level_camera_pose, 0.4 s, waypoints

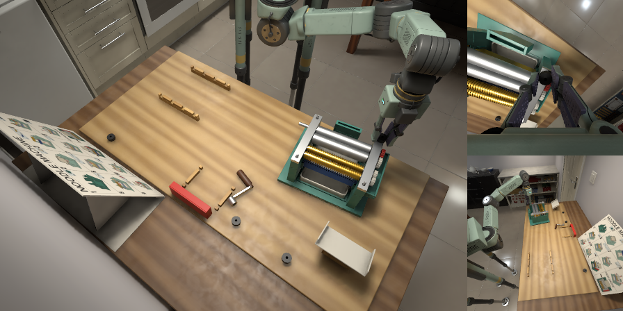R 357 635 473, 0 100 0, 100 0 -9, 23. Base. Camera 795, -3 83 55, 100 3 0
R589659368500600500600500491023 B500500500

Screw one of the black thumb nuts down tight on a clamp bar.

R589659368500600500599500511033
